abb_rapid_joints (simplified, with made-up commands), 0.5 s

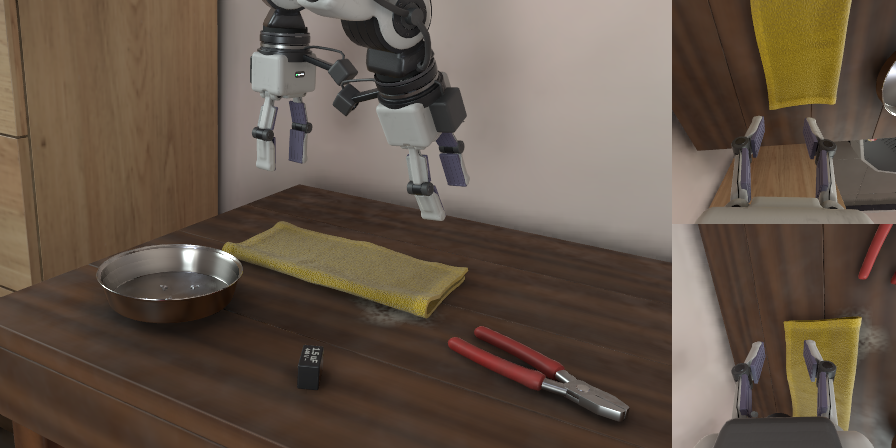R joints 96 -20 30 4 -37 70, 797 25 121, 45 17 -88, -68 -57 -46, 50. L joints 116 -5 74 2 -42 -50, 648 216 118, 1 0 -100, -80 -60 -1, 51. Torso joints 330. Camera 475 -658 328, 26 91 -32, 96 -26 5
T_ROB_R: MoveAbsJ [95.5,-20.2,29.5,4.2,-36.9,70.3], v10, fine, tool0;
T_ROB_R: g_MoveTo 50.4;
T_ROB_L: MoveAbsJ [116.5,-4.7,74.2,2.1,-42.3,-50.1], v10, fine, tool0;
T_ROB_L: g_MoveTo 50.5;
Set_torso [329.8];

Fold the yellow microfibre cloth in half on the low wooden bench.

T_ROB_R: MoveAbsJ [96.8,-19.9,28.8,4.3,-42.7,70.2], v30, fine, tool0;
T_ROB_L: MoveAbsJ [116.4,-4.9,73.9,2.4,-43.0,-50.2], v10, fine, tool0;
